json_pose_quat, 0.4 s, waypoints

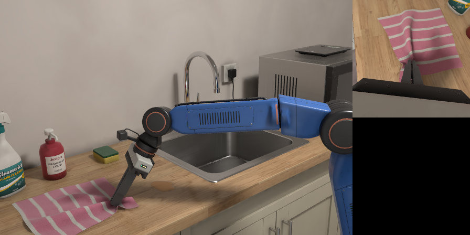R 1015 -56 928, 49 19 -85, 37 -93 0, 3. Camera 685 953 1524, 13 -94 -31, -99 -13 -4
{"arm": {"position": [1.015, -0.056, 0.928], "rotation": [0.050, -0.944, -0.181, -0.271], "gripper": 0.003}}

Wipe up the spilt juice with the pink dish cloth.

{"arm": {"position": [0.943, -0.094, 0.926], "rotation": [0.031, -0.958, -0.116, -0.260], "gripper": 0.005}}
